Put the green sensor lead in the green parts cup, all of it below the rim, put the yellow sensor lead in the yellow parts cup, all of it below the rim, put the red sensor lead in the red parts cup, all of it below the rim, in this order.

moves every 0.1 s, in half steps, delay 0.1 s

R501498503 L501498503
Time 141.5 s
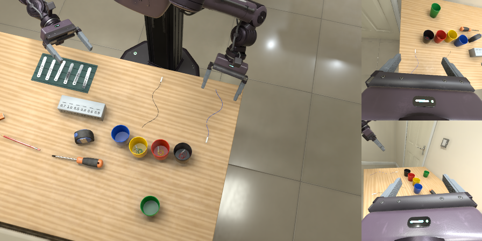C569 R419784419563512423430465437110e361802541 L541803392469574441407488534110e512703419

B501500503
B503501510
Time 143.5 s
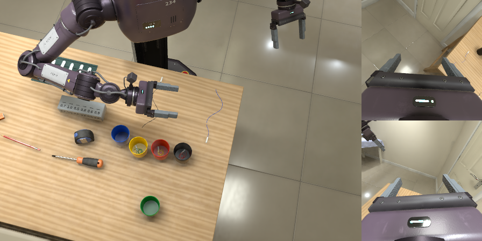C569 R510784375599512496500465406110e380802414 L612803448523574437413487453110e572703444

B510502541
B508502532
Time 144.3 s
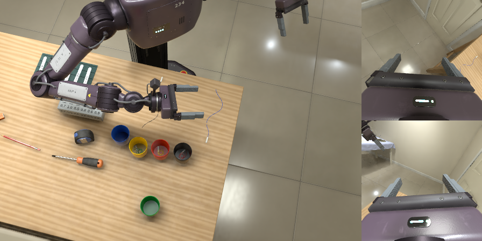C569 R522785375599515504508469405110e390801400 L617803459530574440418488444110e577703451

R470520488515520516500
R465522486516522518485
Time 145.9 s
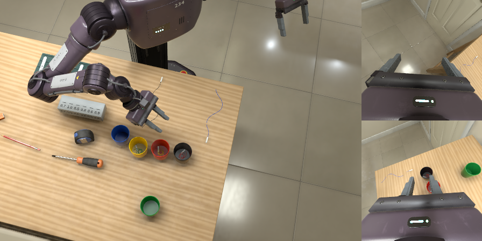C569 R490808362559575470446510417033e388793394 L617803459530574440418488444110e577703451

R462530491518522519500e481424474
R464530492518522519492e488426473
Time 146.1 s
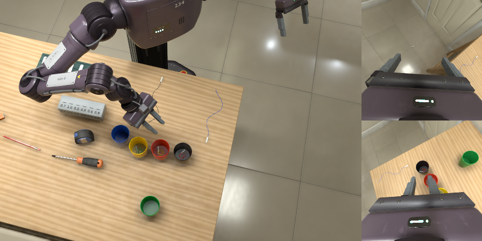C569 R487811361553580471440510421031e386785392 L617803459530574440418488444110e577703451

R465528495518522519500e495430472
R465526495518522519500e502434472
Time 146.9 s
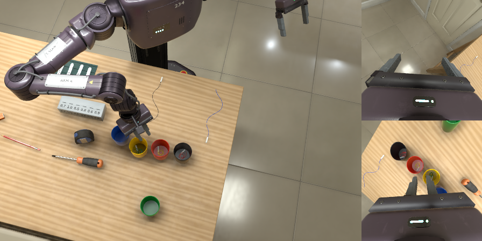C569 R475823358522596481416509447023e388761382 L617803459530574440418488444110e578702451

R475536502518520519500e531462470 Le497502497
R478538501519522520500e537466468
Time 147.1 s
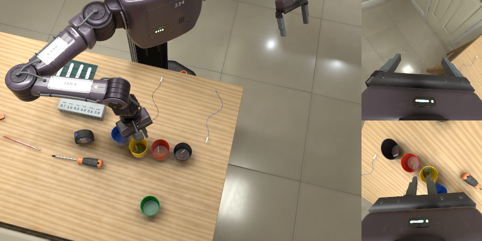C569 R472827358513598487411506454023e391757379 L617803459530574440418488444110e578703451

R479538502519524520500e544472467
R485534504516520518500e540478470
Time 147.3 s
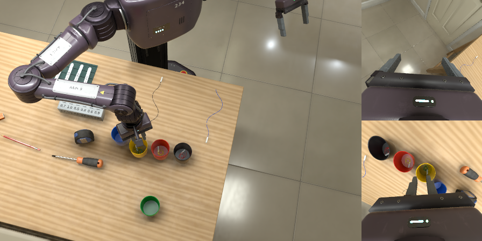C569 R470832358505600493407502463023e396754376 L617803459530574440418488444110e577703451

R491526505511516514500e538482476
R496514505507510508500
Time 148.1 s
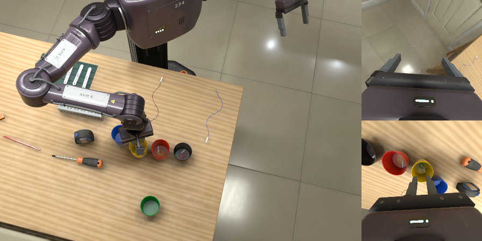C569 R469836358498600499405498470023e400752373 L617803459530574440418488444110e577703451

R497548492502488496500e503500497
R498564495e505514494
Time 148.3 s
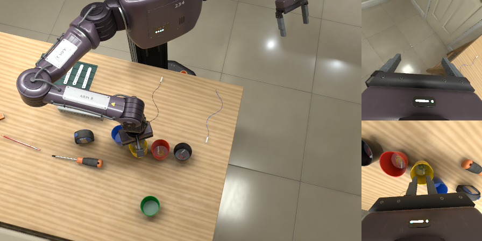C569 R469841357499600500406499465023e401752372 L617803459530574440418488444110e578702451

R497570501e509520491
R497558501
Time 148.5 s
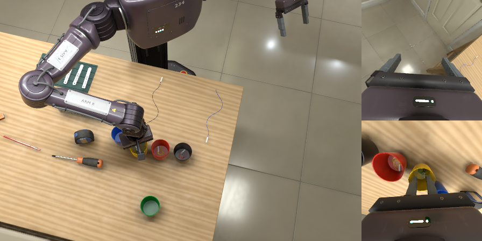C569 R468850357499600500406499465023e402754371 L617803459530574440418488444110e578702451

R499542502
R499530502
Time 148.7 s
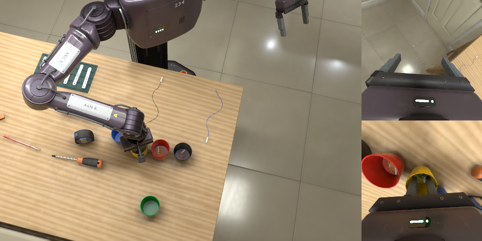C569 R468855357499600500406499465023e403756371 L617803459530574440418488444110e578702451

R499518502
R499510502
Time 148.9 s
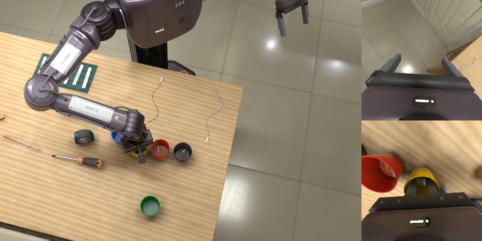C569 R468857357499600500406499465023e403757370 L617803459530574440418488444110e578702451

R499504502
hold
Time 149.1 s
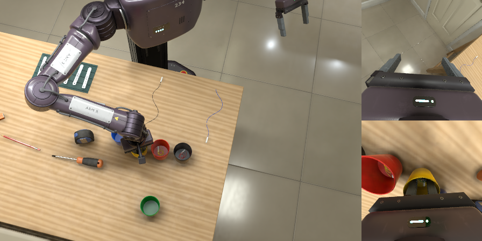C569 R468858357499600500406499465023e403757370 L617803459530574440418488444110e578702451

R499500502500500500490
R499500502500500500490
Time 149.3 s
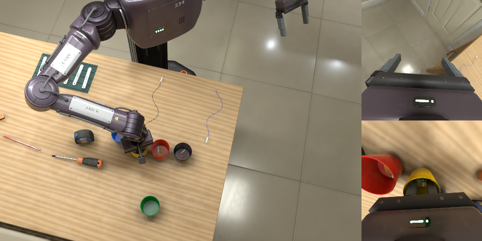C569 R468858357499600500406499465023e404757370 L617803459530574440418488444110e578702451

R499498502498500499490
hold
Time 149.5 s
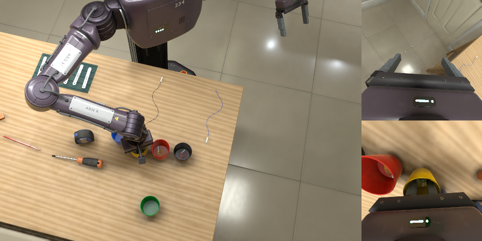C569 R468858357499600500406499465023e403757370 L617803459530574440418488444110e578702451

hold
R499500502500500500493
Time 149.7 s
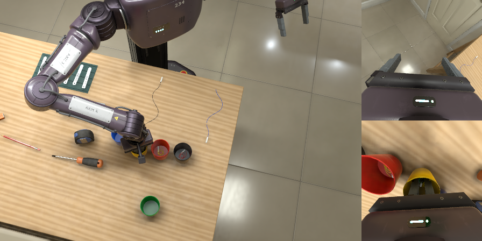C569 R468858357499600499406499465007e403757371 L617803459530574440418488444110e578702451

R499500502500500500493
hold
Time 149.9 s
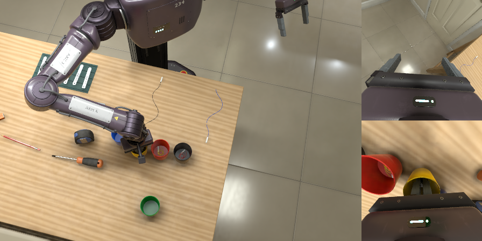C569 R468858357499600499406499465005e403757370 L617803459530574440418488444110e578702451

hold
hold
R499500502500500500490
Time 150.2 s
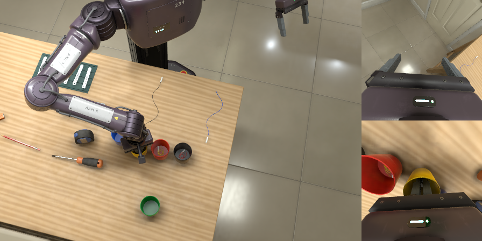C569 R468858357499600499406499465005e403757370 L617803459530574440418488444110e578702451

hold
hold
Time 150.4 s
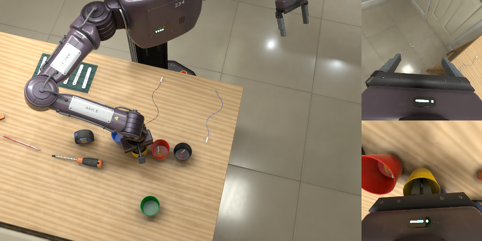C569 R468858357499600499406499465005e403757370 L617803459530574440418488444110e578702451

hold
R500474500
R500446500
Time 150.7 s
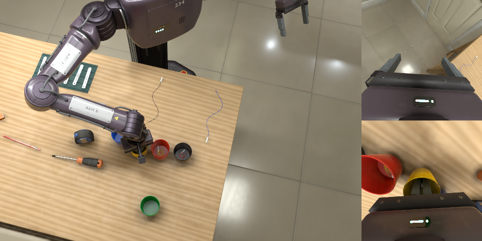C569 R468856357499600499406499465005e403756371 L617803459530574440418488444110e578702451

R499424502
R499414497e497460507
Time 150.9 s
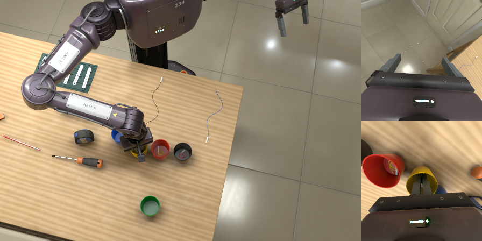C569 R468848357500600499406499465005e401754372 L617803459530574440418488444110e578702451

R505418474502502501500e511442501
R512430446502506501500e528446493
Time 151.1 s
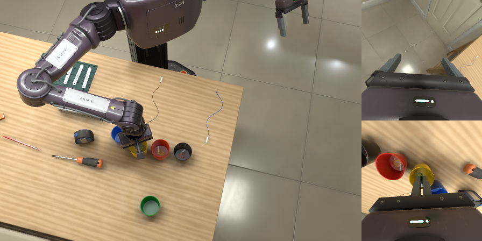C569 R469839354500600499406500465005e401748373 L617803459530574440418488444110e578703451

R516454422500508500500e540460485
R518476407500508500500e548482478
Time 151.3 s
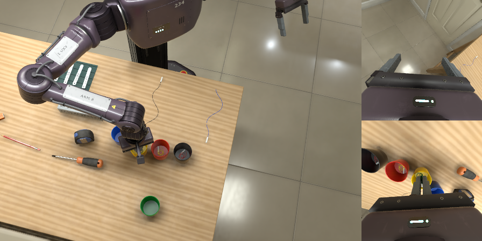C569 R471832343499600500405499469005e405743371 L617803459530574440418488444110e577703451

R521488402500508500500e556494473
R521494402500508500500e563494474
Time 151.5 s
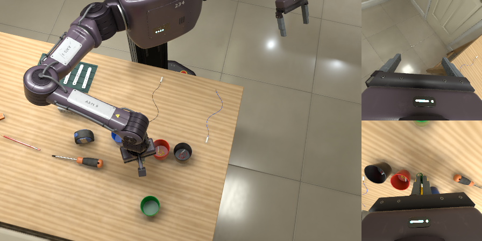C569 R473832335499600501404500471005e411743368 L617803459530574440418488444110e578702451

R520498404498506499500e571494475
R520500404498506499500
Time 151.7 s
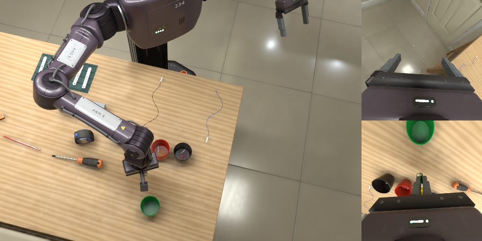C569 R476832324500600501404500474005e419742366 L617803459530574440418488444110e578703451

R521504402498508499500
R518510407498508499500
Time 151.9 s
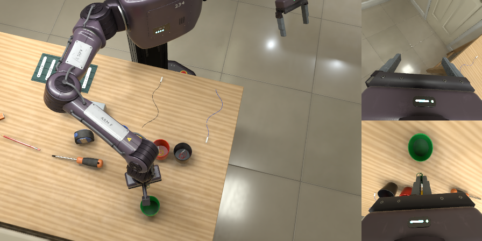C569 R479832310500600501403500477005e428743363 L617803459530574440418488444110e577703451

R514518427498506499500
R508522449497504501500
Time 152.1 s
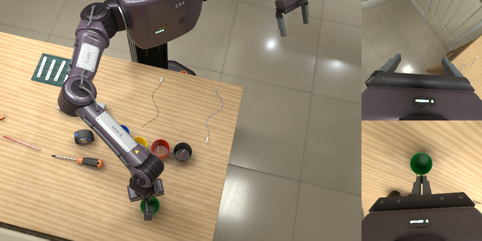C569 R480834304500600501402501479005e437745362 L617803459530574440418488444110e577703451

R503514475
hold
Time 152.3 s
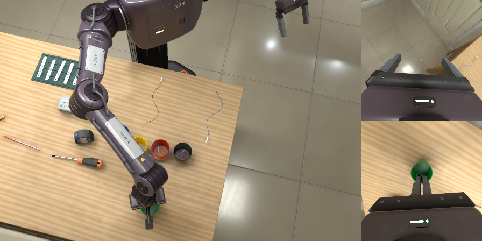C569 R481836300500600501402500480005e442747361 L617803459530574440418488444110e577703451

hold
hold
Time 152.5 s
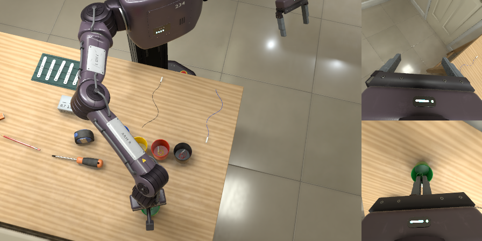C569 R481836300500600500402500480005e441747361 L617803459530574440418488444110e578703451

hold
hold
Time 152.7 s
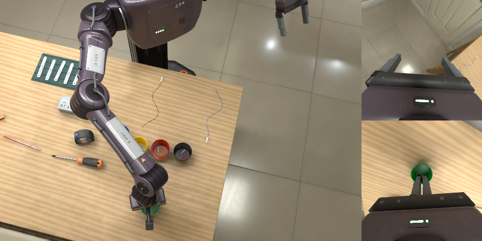C569 R481836300500600500402500480005e441747361 L617803459530574440418488444110e578703451

R498500504
R497500505
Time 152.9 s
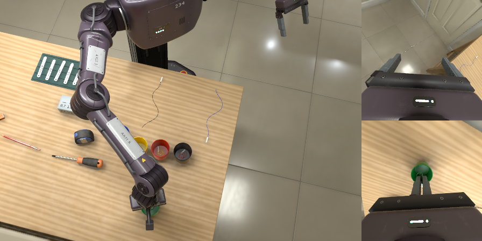C569 R481836300500600500402500480005e441747361 L617803459530574440418488444110e578703451

R497498505
hold
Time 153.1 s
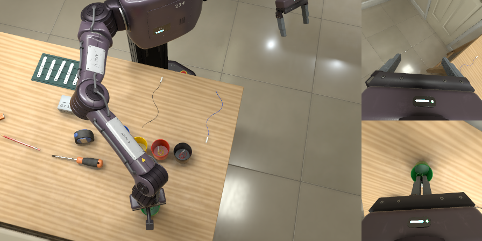C569 R481836301500600500402500480005e441747361 L617803459530574440418488444110e578703451

hold
hold
R498524504
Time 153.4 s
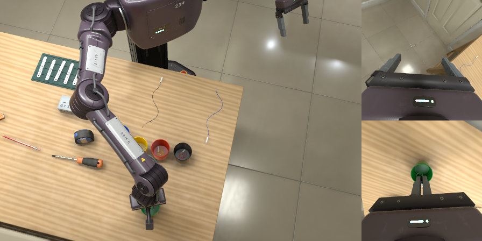C569 R481836301500600500402500480005e441747361 L617803459530574440418488444110e578703451

R498550504
R499568502
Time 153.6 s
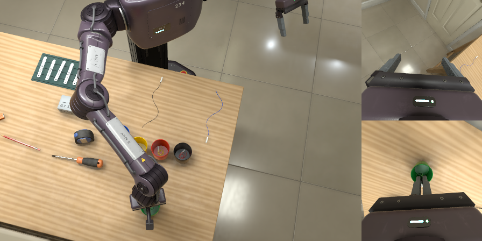C569 R481840301500600500402500480005e442750361 L617803459530574440418488444110e578703451

R499572502
R497564501
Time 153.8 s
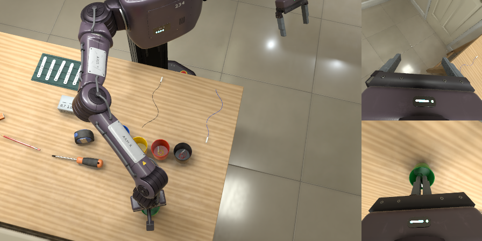C569 R481848301500600501402500480005e443755361 L617803459530574440418488444110e577703451

R497546501
R498526504
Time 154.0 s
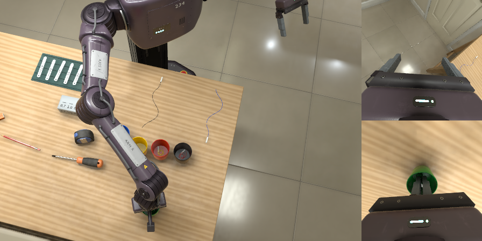C569 R481854301500600500402500480005e444758361 L617803459530574440418488444110e577703451

R498512504501500498513
R498504504
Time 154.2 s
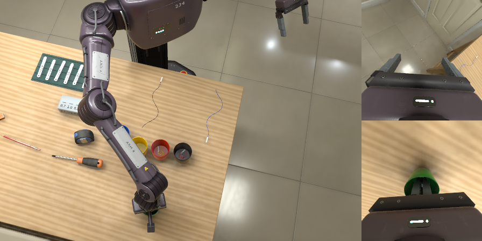C569 R481857301500600500402500480005e445759361 L617803459530574440418488444110e578703451

hold
hold
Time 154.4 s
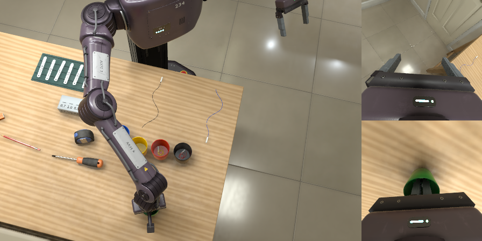C569 R481857301500600501402501480007e445760361 L617803459530574440418488444110e578703451

hold
hold
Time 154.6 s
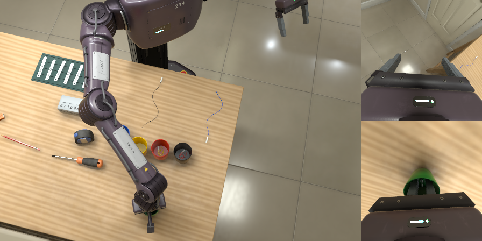C569 R481857301500600501402501480018e445760361 L617803459530574440418488444110e578703451

hold
hold
hold
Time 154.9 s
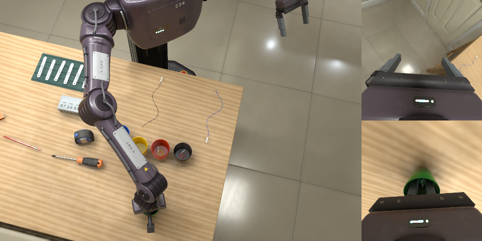C569 R481857301500600501402501480018e445759361 L617803459530574440418488444110e578703451

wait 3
R498472504
R498446504
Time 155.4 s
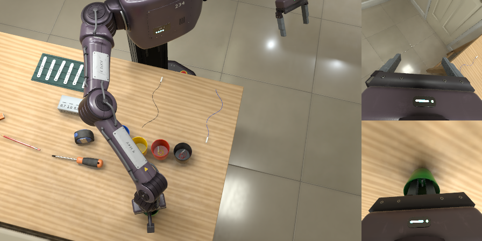C569 R481855301500600501402500480018e444758360 L617803459530574440418488444110e578703451

R498426504
R498416508499502502504
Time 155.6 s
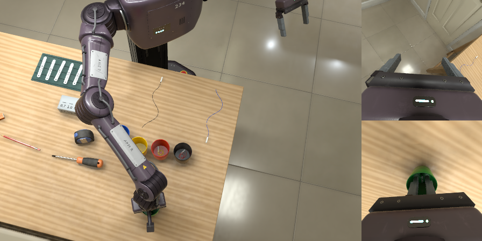C569 R481847301500600501402501480018e442754361 L617803459530574440418488444110e578703451

R504418530499504502500
R507432556498506504500
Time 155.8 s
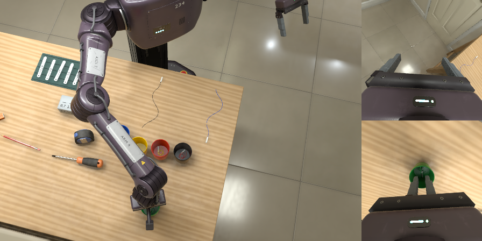C569 R481838303500600500402500481018e438748361 L617803459530574440418488444110e578703451

R508454578500508504500e456462510
R513474592500508504500e462468511
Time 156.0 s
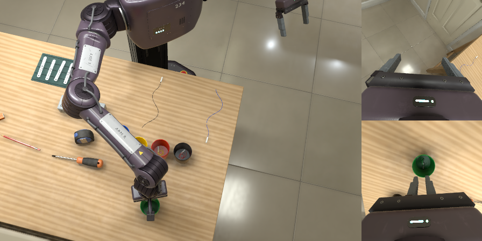C569 R482833312498600499401498484022e432744362 L617803459530574440418488444110e578702451

R515488597500506504500e471474511
R514494599500508504500e481480509
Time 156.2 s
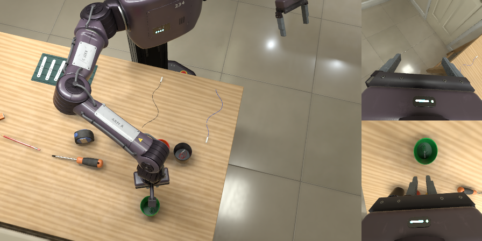C569 R484831325496600499401496487022e428741364 L617803459530574440418488444110e578703451

R514500599500508504500e490478508
R514502599500508504500e497482505
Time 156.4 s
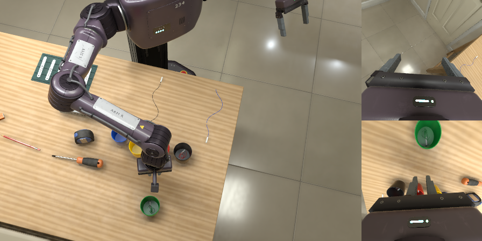C569 R486831333495600498401495490022e426738365 L617803459530574440418488444110e577703451

R512506598500508504500e502494501
R512510594500506504500e505502498
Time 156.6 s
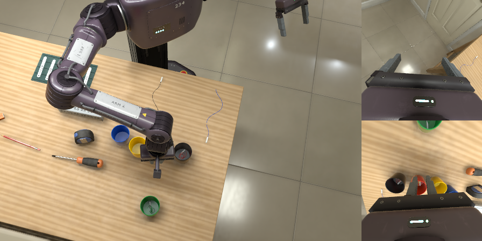C569 R487832344493600498401493493022e426737365 L617803459530574440418488444110e578702451

R510518573501506503500e511506496
R506522549
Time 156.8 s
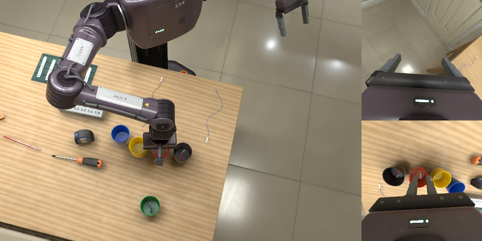C569 R488834352492600498400491495022e426738365 L617803459530574440418488444110e578703451

R502514525502502501500
hold
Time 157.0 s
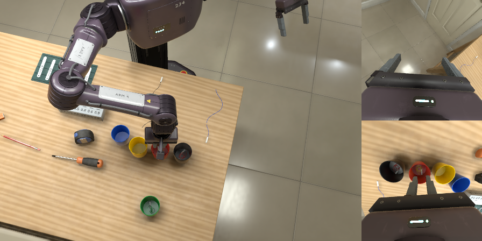C569 R489836355491600499400491496022e427738365 L617803459530574440418488444110e577703451

hold
hold
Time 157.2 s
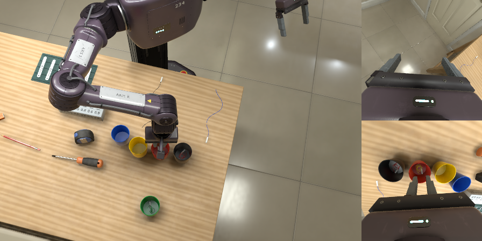C569 R489836355491600499400491496022e427738365 L617803459530574440418488444110e577703451

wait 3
R498500499
hold
